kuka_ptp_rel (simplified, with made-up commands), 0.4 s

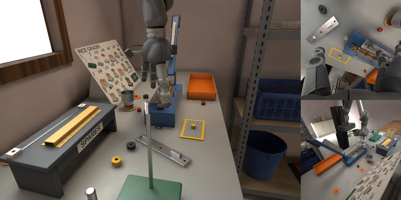R joints 3 32 -24 110 6 49 21, 525 -201 134, -1 0 -100, 30 -95 -1, 152, tips 0 -93 176, 30 124 157, 0 90 178, -30 124 157. Torso joints 787. Base. Camera 482 397 356, 11 -91 -39, -99 -11 -4

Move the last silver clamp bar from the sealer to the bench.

PTP_REL {A1 2.59, A2 9.38, A3 -4.90, A4 -13.83, A5 -5.39, A6 15.48, A7 5.87}
